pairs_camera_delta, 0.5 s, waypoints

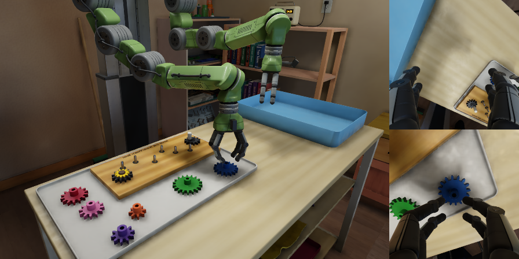R 110 88 861, 3 96 28, 97 -9 21, 32, tips 18 -24 146, 18 24 147, -18 25 146, -18 -25 146. L 279 -133 999, -1 91 41, -28 39 -88, 126, tips 18 74 147, 18 -74 147, -18 -74 147, -18 74 147. Camera 1279, 1 -91 -41

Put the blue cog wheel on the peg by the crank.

R: position x=+1 y=+19 z=+7 grip=+1 thumb thumb_x=+0 thumb_y=+0 thumb_z=+0 index index_x=+0 index_y=+0 index_z=+0 middle middle_x=+0 middle_y=+0 middle_z=+0 ring ring_x=+0 ring_y=+0 ring_z=+0 | L: position x=+1 y=+1 z=+0 rotation rx=+0.1 ry=+0.0 rz=+0.0
